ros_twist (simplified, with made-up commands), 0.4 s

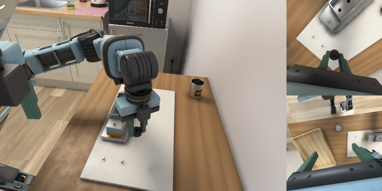R 398 -167 319, 0 0 -100, 0 100 0, 110. L 569 47 118, 1 0 -100, 89 46 1, 29. Base. Camera 568 -329 529, 3 80 -60, 100 0 5

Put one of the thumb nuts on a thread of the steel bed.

right_twist: {linear: {x: 0.000, y: 0.000, z: 0.000}, angular: {x: 0.00, y: 0.00, z: 0.00}}
right_gripper: {position: 0.110}
left_twist: {linear: {x: -0.149, y: 0.125, z: -0.001}, angular: {x: 0.01, y: 0.01, z: 0.00}}
left_gripper: {position: 0.019}
cmd_vel: {linear: {x: 0.000, y: 0.000}, angular: {z: 0.000}}
